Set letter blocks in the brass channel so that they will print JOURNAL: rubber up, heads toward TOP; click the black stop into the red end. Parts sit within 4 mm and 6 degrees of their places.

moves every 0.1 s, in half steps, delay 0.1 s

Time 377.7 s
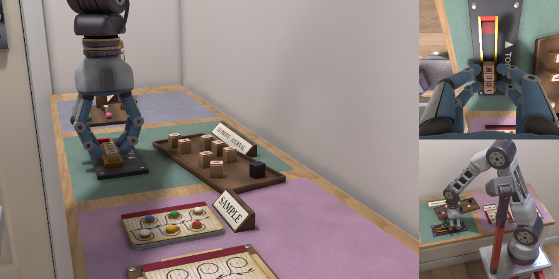C518 R458566442500600500594500534026t518479647i518521646m482521647r482479647e437430385

R531470516500494500500
R557476529500490500500
R581488542500486500500
R596498551500482500500
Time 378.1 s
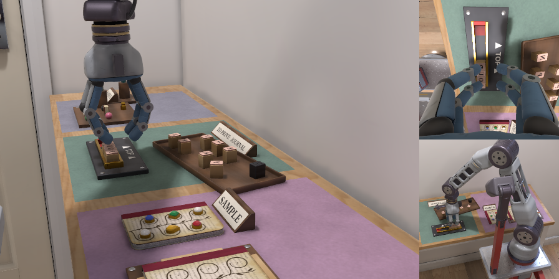C518 R466561446500600501592499538026t518479647i518521646m482521647r482479647e441431386

R599502551500482500500
R582508544499484498500
R562514532499488498500
R532512518
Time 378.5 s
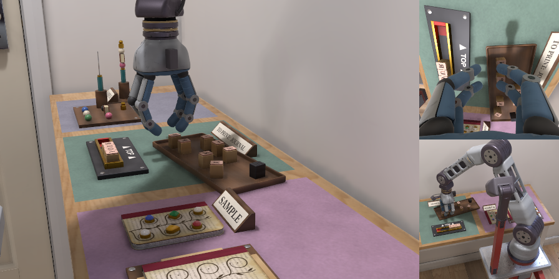C518 R484562455500600500587500549026t518479647i518521646m482521647r482479647e450437394

R515510506
R501504502
hold
hold
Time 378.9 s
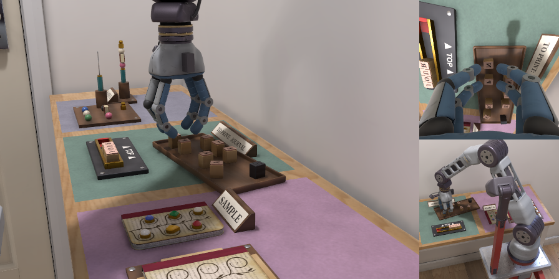C518 R487564457501600500586500550026t518479647i518521646m482521647r482479647e451439395

hold
R498508501501500502500
R498516501501502502500
R500522500
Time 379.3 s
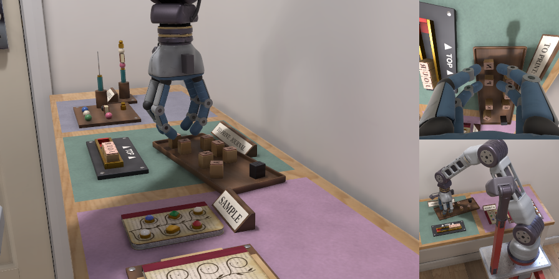C518 R487565457500600500587500550026t518479647i518521646m482521647r482479647e451439396

R499522498
R500516500
hold
hold
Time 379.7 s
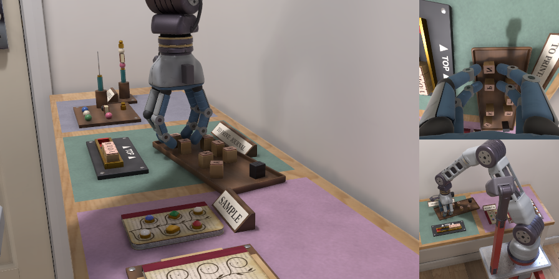C518 R487568457500600500587500550026t518479647i518521646m482521647r482479647e452440397

hold
Rt500505500i500494499
Ri500493498
Ri500493498
Ri500493498
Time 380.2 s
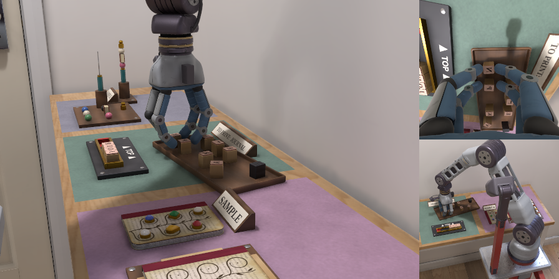C518 R487568457500600501587500550018t518482647i518516645m482521647r482479647e452440397

Rt500503500i500493498
Rt500504499
Rt500506499
Rt500507498i500495498
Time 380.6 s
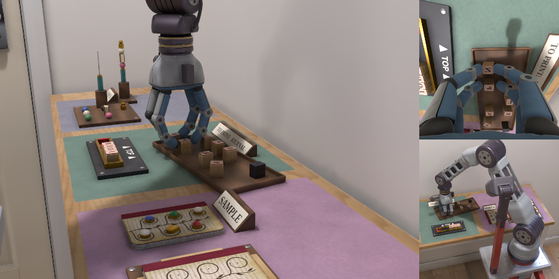C518 R487568457500600501587500550016t518482647i518515645m482521647r482479647e452440397

Rt500508497
Rt500508496
hold
hold
